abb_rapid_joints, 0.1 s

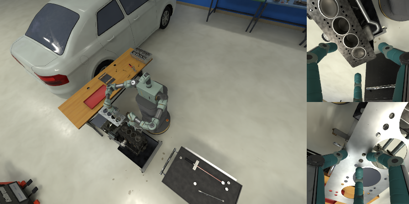R joints 61 59 -58 109 123 -126 89, 454 -340 961, 0 -1 -100, 100 0 0, 41, tips 0 -33 145, 22 16 144, -21 16 144. L joints 94 19 -97 112 112 -101 125, 461 36 992, 17 -1 -98, -98 0 -17, 94, tips 0 55 147, 48 -28 146, -48 -27 146. Torso joints 413. Base. Camera 682 650 2515, -36 -34 -87, -57 82 -9
T_ROB_R: MoveAbsJ [61.2,58.9,-57.7,109.1,122.9,-126.2,89.4], vmax, fine, tool0;
T_ROB_R: g_MoveTo 41.4;
T_ROB_R: Set_thumb [0.0,-32.7,145.5];
T_ROB_R: Set_index [21.8,16.2,144.3];
T_ROB_R: Set_middle [-20.9,15.9,144.4];
T_ROB_L: MoveAbsJ [94.0,19.3,-96.8,112.1,112.3,-101.1,125.1], vmax, fine, tool0;
T_ROB_L: g_MoveTo 94.2;
T_ROB_L: Set_thumb [0.0,55.2,146.6];
T_ROB_L: Set_index [47.7,-27.8,146.4];
T_ROB_L: Set_middle [-47.6,-27.4,146.3];
Set_torso [412.8];
Set_base [0.0,0.0,0.0];

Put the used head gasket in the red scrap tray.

T_ROB_R: MoveAbsJ [60.7,59.4,-57.1,109.0,122.6,-125.7,88.6], vmax, fine, tool0;
T_ROB_R: g_MoveTo 26.8;
T_ROB_R: Set_thumb [0.0,-20.3,141.3];
T_ROB_R: Set_index [11.9,6.9,139.2];
T_ROB_R: Set_middle [-11.2,6.6,139.2];
T_ROB_L: MoveAbsJ [94.2,18.6,-97.0,111.7,112.5,-101.2,125.4], vmax, fine, tool0;
T_ROB_L: Set_thumb [0.0,54.9,146.5];
T_ROB_L: Set_index [47.9,-28.1,146.3];
T_ROB_L: Set_middle [-47.9,-27.7,146.3];
Set_base [0.9,3.0,0.3];
